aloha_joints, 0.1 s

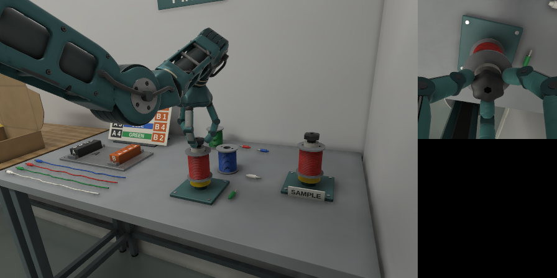R joints -10 50 62 40 -100 113, 613 163 156, 0 0 -100, -2 -100 0, 37, tips 0 -26 153, 25 15 153, -22 12 153. Torso joints 699. Base. Camera 152 -329 377, 68 66 -31, 68 -73 -6
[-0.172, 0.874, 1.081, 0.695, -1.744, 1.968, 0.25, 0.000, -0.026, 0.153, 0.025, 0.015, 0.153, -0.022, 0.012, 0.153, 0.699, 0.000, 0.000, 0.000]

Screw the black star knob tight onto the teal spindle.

[-0.172, 0.875, 1.077, 0.694, -1.742, 1.966, 0.14, 0.000, -0.021, 0.150, 0.014, 0.009, 0.149, -0.014, 0.008, 0.148, 0.699, 0.000, 0.000, 0.000]
